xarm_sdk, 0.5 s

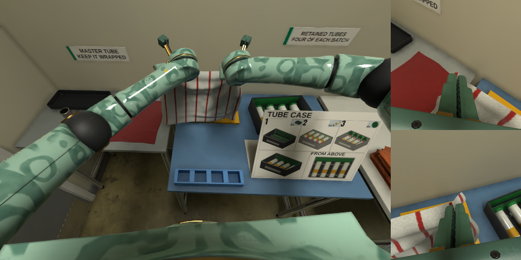R 626 -207 305, 75 -28 -60, -24 -96 14, 2. L 658 68 303, 74 37 -57, 38 -92 -10, 2. Base. Camera 102 -6 679, 58 -5 -81, -8 -100 0
right.set_servo_cartesian([625.6, -207.4, 304.5, 166.4, -52.2, -3.4])
right.set_gripper_position(18)
left.set_servo_cartesian([657.7, 68.1, 303.4, -169.7, -54.7, 13.8])
left.set_gripper_position(16)
base.move(0.0, 0.0, 0.0)

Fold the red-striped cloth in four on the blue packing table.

right.set_servo_cartesian([618.7, -205.4, 281.7, 166.5, -51.7, -3.9])
right.set_gripper_position(0)
left.set_servo_cartesian([650.8, 71.0, 281.0, -172.3, -53.3, 15.0])
left.set_gripper_position(34)
